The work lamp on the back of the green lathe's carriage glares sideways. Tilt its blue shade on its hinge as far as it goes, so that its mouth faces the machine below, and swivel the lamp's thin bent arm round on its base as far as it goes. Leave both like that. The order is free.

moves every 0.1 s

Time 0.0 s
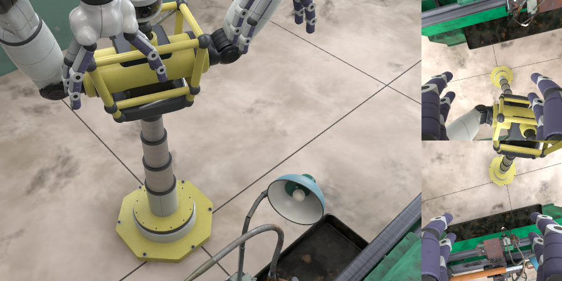C546 R441672468500600500589500546202t529383735i529616735m471616735r471384735e356638532 L549672527500600500411500454202t529617735i529383734m471383734r471617734e579645625

Lt500499500i500501500m500501500r500499500
L502503495499500501500t500488500i500512500m500512500r500488500e507504497
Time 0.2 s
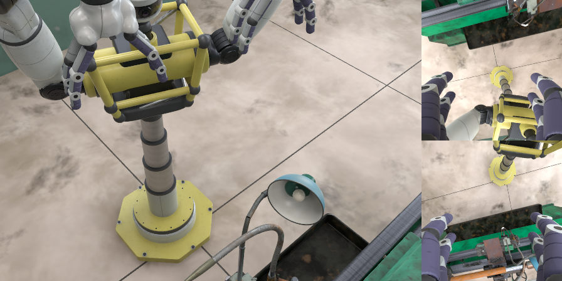C546 R441672468500600500589500546202t529383735i529616735m471616735r471384735e356638532 L549672527500600500411500454202t529615735i529384735m471384735r471615735e579645625

L504508487496500502500i500512500m500512500r500488500e519511493
L509515477494500504500t500490500i500511500m500511500r500489500e534522487
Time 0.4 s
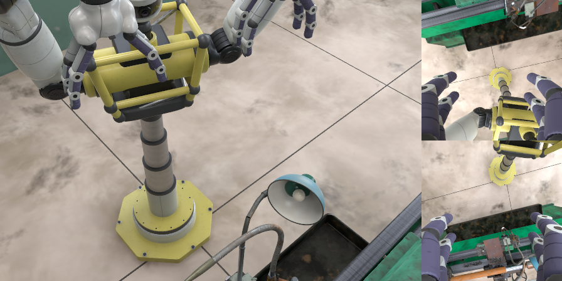C546 R441672469500600500589500546202t529383735i529616735m471616735r471384735e356638532 L549674523498600496411497454185t529605735i529395735m471395735r471605735e582647624

L512520469491501507500t500494500i500511500m500511500r500489500e541529485
L514524462489501509500t500495500i500511500m500511500r500489500e546535485
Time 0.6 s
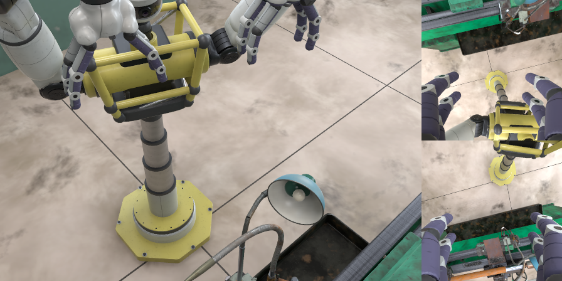C546 R441672468500600500589500546202t529383735i529616735m471616735r471384735e355638532 L552679516494599490411490455174t529601735i529402735m471402735r471598735e590653621

L514525460488501509500t500495500i500511500m500511500r500489500e542533491
L514526458487501510500t500493500i500504500m500504500r500496500e537530497
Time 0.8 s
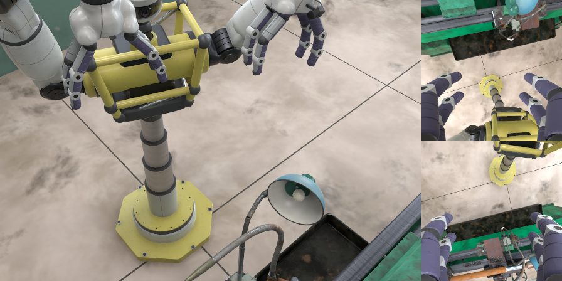C546 R441672468500600500589500546202t529383735i529616735m471616735r471384735e356638532 L554684506487598482412481457164t529598735i529408735m471408735r471592735e599660618

L513526458486501510500t500492500i500504500m500504500r500496500e533529502
L514527457486501510500t500492500i500504500m500504500r500496500e532530504
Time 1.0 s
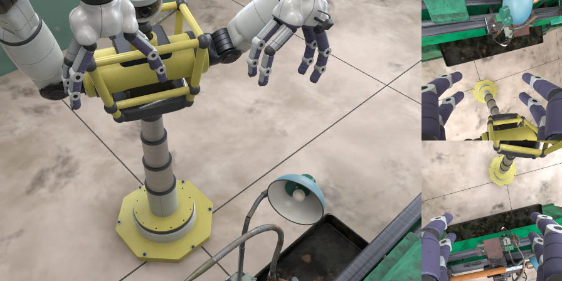C546 R441672468500600500589500546202t529383735i529616735m471616735r471384735e356638532 L557690497481594473413471460157t529592735i529410735m471410735r471590735e605665617

L514527457485500509500t500501500i500507500m500507500r500493500
L514528456485500509500t500492501i500519501m500519501r500481501
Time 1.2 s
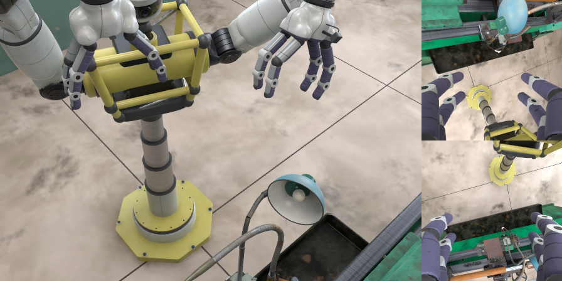C546 R441672468500600500589500546202t529383735i529616735m471616735r471384735e355638532 L559695487475590465415462463152t529591735i529414735m471414735r471586735e611671617

L513527457484500510500t500499500i500503500m500503500r500497500
L513527456484501511500t500489500i500510501m500510501r500490501e529536505
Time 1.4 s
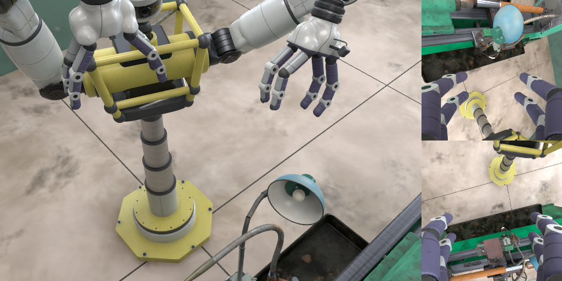C546 R441672468500600500589500546202t529383735i529616735m471616735r471384735e355638532 L562701477469584456418453468141t529587735i529421735m471421735r471579735e617678616

L512527456484501511500t500501499i500490499m500490499r500510499
L510528455484500511500
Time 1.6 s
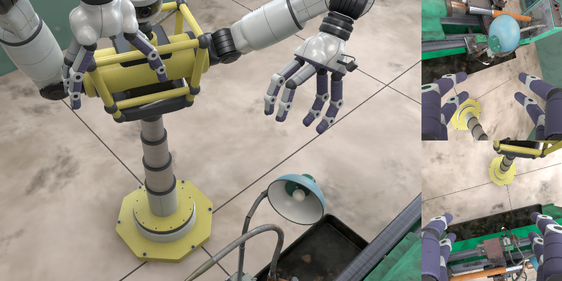C546 R441672469500600500589500546202t529383735i529616735m471616735r471384735e356638532 L564706467462577449421444474141t529585735i529418735m471418735r471582735e622685616

L509529456483500511500
L507528456483500511500e524539501
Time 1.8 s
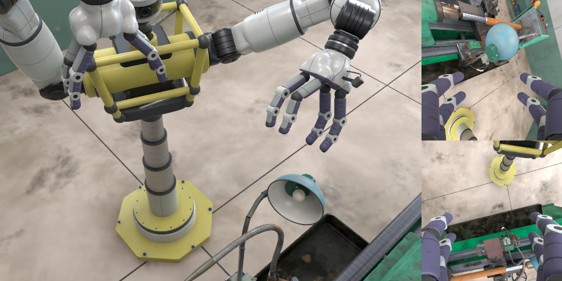C546 R441672468500600500589500546202t529383735i529616735m471616735r471384735e356638532 L565712458457568441426436481149t529587735i529413735m471413735r471587735e627693615

L505527457483500511500e521538499
L501524459483500511500e518537497
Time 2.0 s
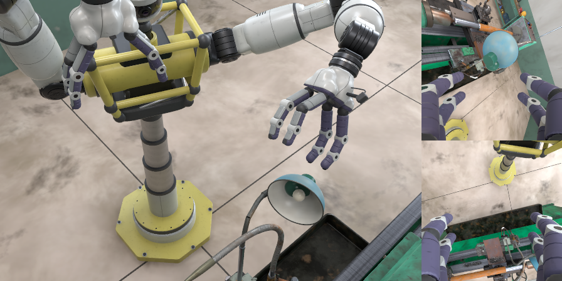C546 R441672469500600500589500546202t529383735i529616735m471616735r471384735e356638532 L565716450453560436429431487149t529588735i529413734m471413734r471587734e631700614

L499521465485500510500
L497515472487499508500
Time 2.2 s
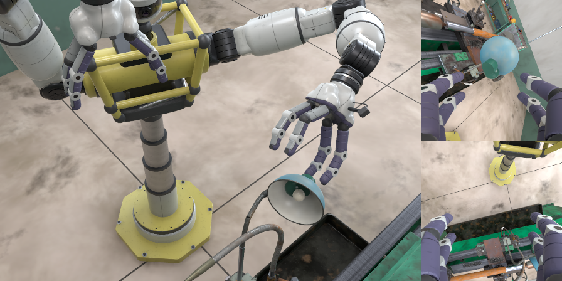C546 R441672468500600500589500546202t529383735i529616735m471616735r471384735e356638532 L565721440448548430435424496149t529588735i529413734m471413734r471587734e634707612

L494511479490499507500
L493507485492500505500
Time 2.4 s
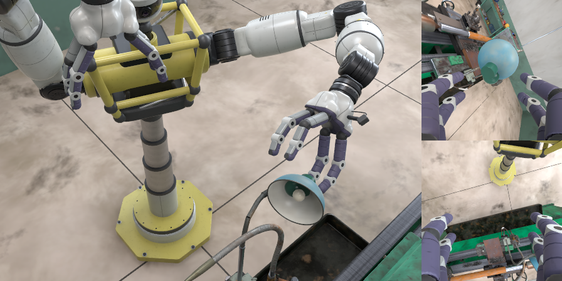C546 R442672468500600500589500546202t529383735i529616735m471616735r471384735e356638532 L564722437446543427438422500149t529588735i529413734m471413734r471587734e635712610

L494506488495500503500
L496504493497500502500
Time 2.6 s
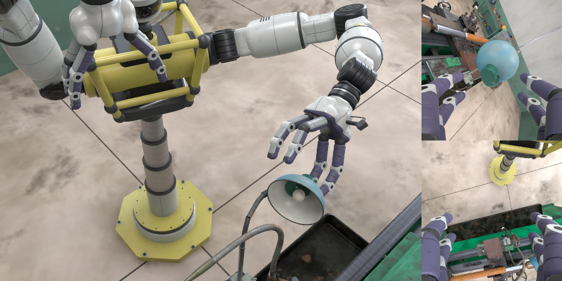C546 R441672468500600500589500546202t529383735i529616735m471616735r471384735e356638532 L562723434445538426440420503149t529588735i529413734m471413734r471587734e636714609

hold
L499500500
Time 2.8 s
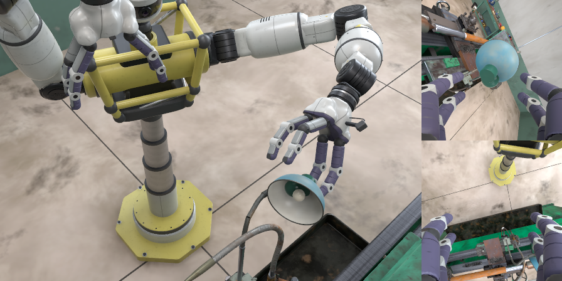C546 R441672468500600500589500546202t529383735i529616735m471616735r471384735e356638532 L562723434445538426440420504149t529588735i529413734m471413734r471587734e636715609

hold
hold
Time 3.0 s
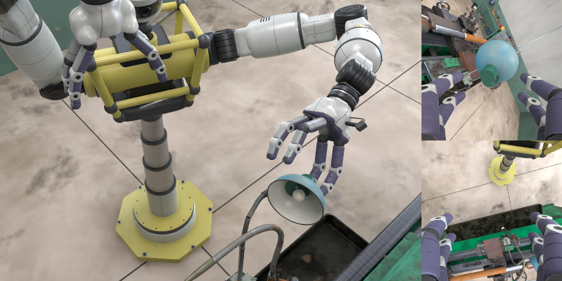C546 R441672468500600500589500546202t529383735i529616735m471616735r471384735e356638532 L562723434445537425440420504149t529588735i529413734m471413734r471587734e636715609

L500500500
hold
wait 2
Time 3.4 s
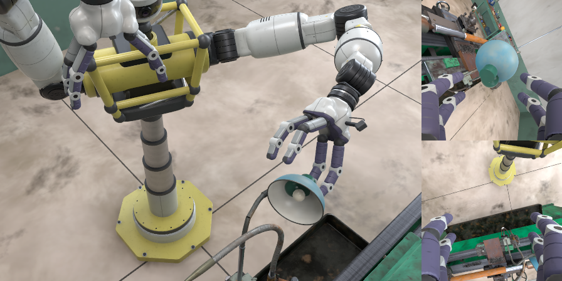C546 R441672469500600500589500546202t529383735i529616735m471616735r471384735e356638532 L562723434445537425440420504149t529588735i529413734m471413734r471587734e636715609

hold
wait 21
L496498494
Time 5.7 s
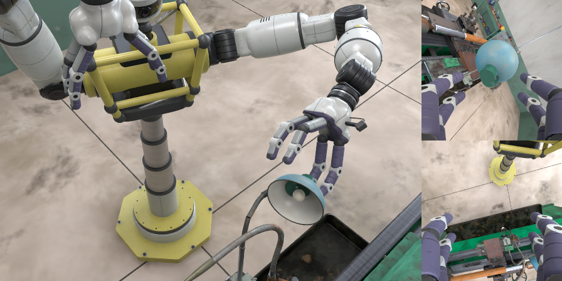C546 R441672468500600500589500546202t529383735i529616735m471616735r471384735e356638532 L562723434445537425441420504149t529588735i529413734m471413734r471587734e636715609

L491495488
L486492485
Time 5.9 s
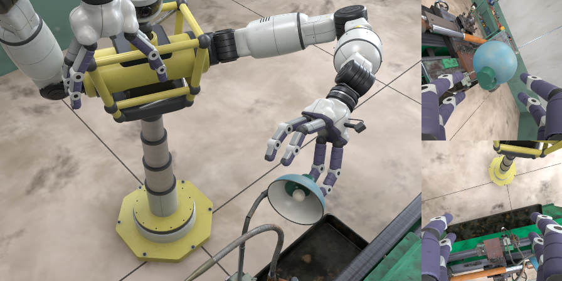C546 R441672468500600500589500546202t529383735i529616735m471616735r471384735e356638532 L559722431445537426441420504149t529588735i529413734m471413734r471587734e635714606

L484490486
L482487492e491484492
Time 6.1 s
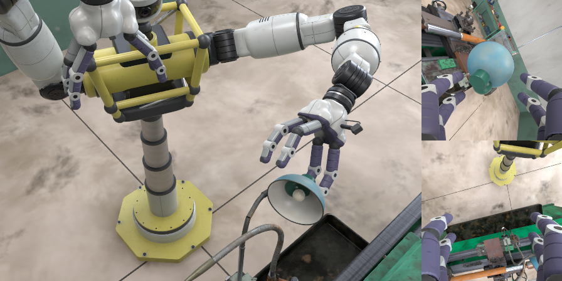C546 R441672468500600500589500546202t529383735i529616735m471616735r471384735e356638532 L556720428444538426441420504149t529588735i529413734m471413734r471587734e634712602

L480486500499499500500
L477488512500497499500
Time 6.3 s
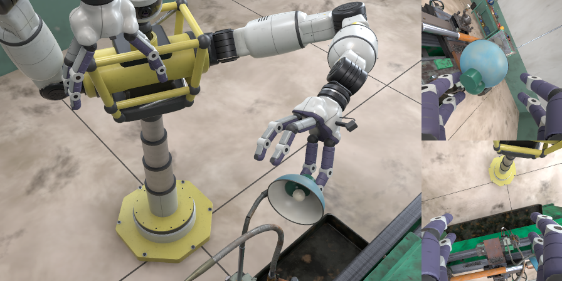C546 R441672468500600500589500546202t529383735i529616735m471616735r471384735e356638532 L552717428445537426441420504149t529588735i529413734m471413734r471587734e632709602

L474493522501496499500
L468497529502496499500
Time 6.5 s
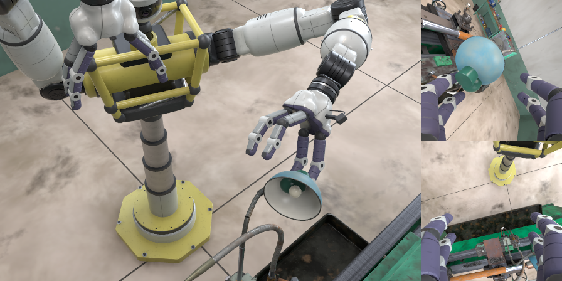C546 R441672468500600500589500546202t529383735i529616735m471616735r471384735e356639532 L546716433448539424440420500153t529588735i529409734m471413734r471587734e631704605

L463498530503496499500e487465523
L459499527503496498500i500504501e480457519
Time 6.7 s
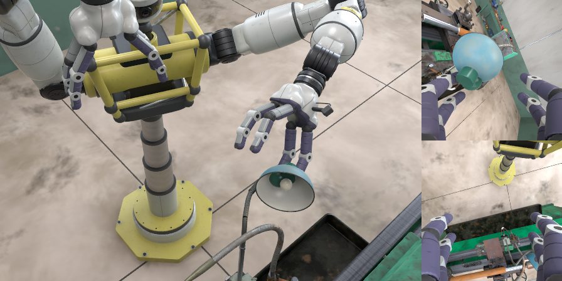C546 R442672468500600500589500546202t529383735i529616735m471616735r471384735e356639532 L540716438450540423440420498153t529588735i529409734m471413734r471587734e628697610

L455499523503496498500i500505501e476455514
L456499518504496498500i500506501e477464504
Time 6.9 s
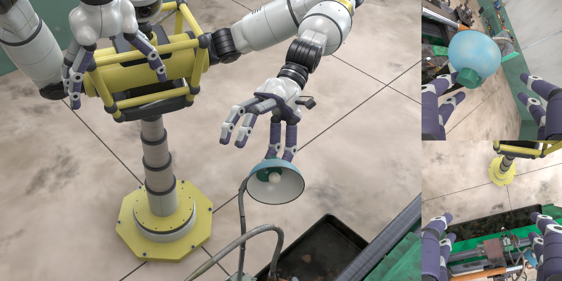C546 R441672469500600500589500546202t529383735i529616735m471616735r471384735e356638532 L529716444454542422439421494153t529587735i529409734m471413734r471587734e624688614

L457499514504496498500i500507501e481475495
L458498509504496498500e484483488
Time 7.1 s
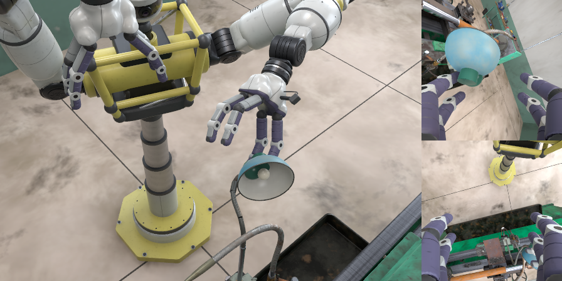C546 R441672468500600500589500546202t529383735i529616735m471616735r471384735e355638532 L520716447457544421439422489152t529587735i529410734m471413734r471587734e619681614

L463494504503497498500i500507501e481481487
L471483499503497499500e478478489
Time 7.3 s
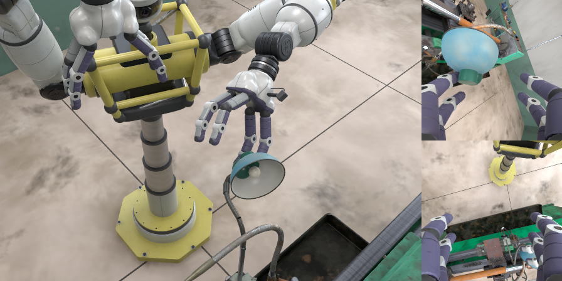C546 R442672468500600500589500546202t529383735i529616735m471616735r471384735e356638532 L513715447460547421438423485153t529587735i529409735m471413734r471587734e615677611

L480471495502497499500e477477491
L490460491502497498500i500511501
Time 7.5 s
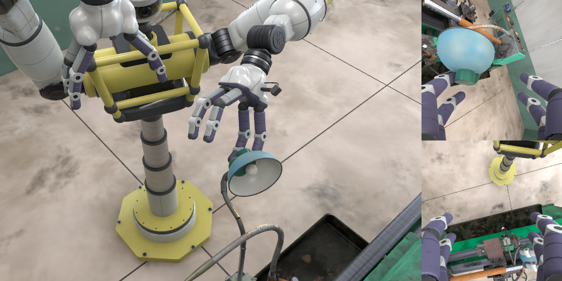C546 R442672468500600500589500546202t529383735i529616735m471616735r471384735e356638532 L510709446463549421439423481160t529587735i529402733m471413734r471587734e610672610

L494453488502497498500i500516502
L495452483502496498500i500520502
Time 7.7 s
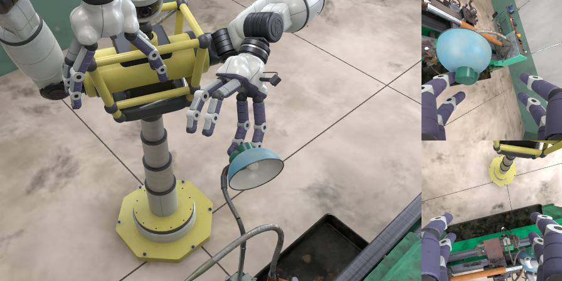C546 R442672469500600500589500546202t529383735i529616735m471616735r471384735e356638532 L510699444466552422439424476161t529587735i529401733m471413734r471587734e605668607

L496453477501496498500i500522502
L496457471500497497500i500524502e473484479
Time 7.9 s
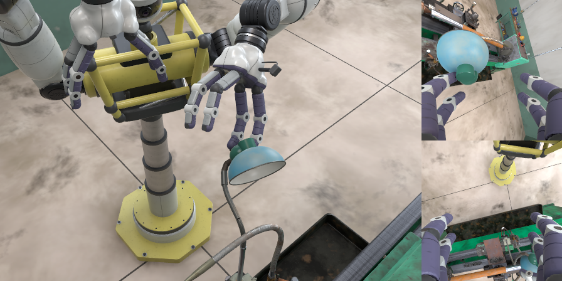C546 R441672469500600500589500546202t529383735i529616735m471616735r471384735e356638532 L509692441469554422439426472160t529587735i529402733m471413734r471587734e600664603

L496461466499497498500i500526502e471485476
L496465461498497498500i500526503e471489472
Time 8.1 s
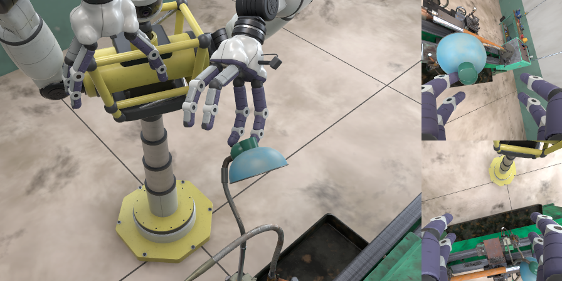C546 R442672469500600500589500546202t529383735i529616735m471616735r471384735e356638532 L509682433474558423439428467157t529587735i529405732m471413734r471587734e593660598

L496470459498498498500i500527503e472493470
L495477460498498499500i500527503
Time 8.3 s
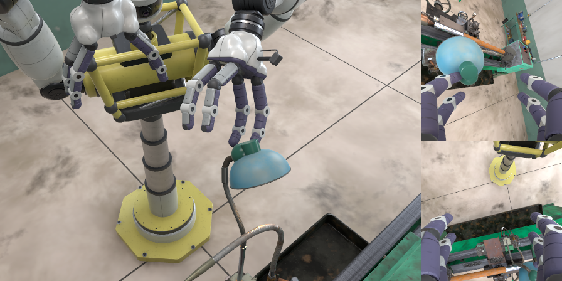C546 R442672469500600500589500546202t529383735i529616735m471616735r471384735e356638532 L509676426477560423438430464153t529588735i529409733m471413734r471587734e585658591

L494484463497499500500
L494489468496499501500i500525503
